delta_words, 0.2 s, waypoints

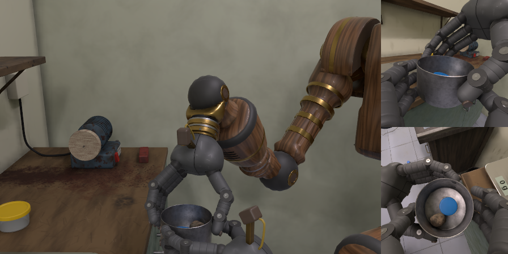R -7 324 559, -17 77 -62, -96 1 27, 83, tips 0 -51 145, 23 50 146, 0 50 146, -23 49 146. L -3 341 551, -74 -3 67, 67 0 74, 78, tips 0 47 145, 23 -47 146, 0 -48 146, -23 -39 146. Camera 1228, 0 28 96, 100 1 0

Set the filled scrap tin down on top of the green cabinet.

R right 0 close 18t500504500i500496500m500496500r500497500 L right 0 close 15t500488499i500510500m500510500r500500500
